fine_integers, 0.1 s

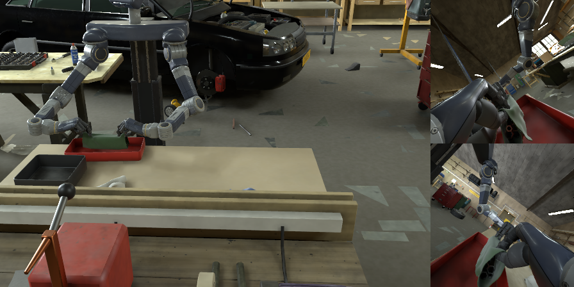R 460 -172 933, -15 70 -70, -14 68 72, 0, tips 14 38 125, 21 50 125, 7 49 126, -10 43 56, -22 42 51. L 449 -20 933, -13 -78 -62, 10 61 -79, 0, tips 14 -33 124, 23 -44 124, 6 -45 125, -10 -43 56, -22 -41 51. Base. Camera 2271 531 1744, -90 -5 -43, -5 100 -1
45997,-17183,93296,2946,-28040,-11888,0,1423,3797,12499,2127,4961,12543,728,4903,12550,-1044,4301,5572,-2188,4169,5089,44861,-2040,93253,-2263,-27464,13402,0,1449,-3267,12403,2315,-4429,12359,579,-4536,12485,-978,-4325,5575,-2171,-4147,5075,0,0,0

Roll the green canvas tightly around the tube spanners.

46340,-17231,93510,2971,-28073,-11869,0,1772,6732,11228,1904,3378,11813,461,3692,11855,-1065,4336,5544,-2130,4121,5139,45230,-1985,93329,-2258,-27494,13391,0,1945,-6996,10531,1660,-2947,11542,346,-2898,11346,-989,-4350,5560,-2098,-4063,5152,3,-2,0
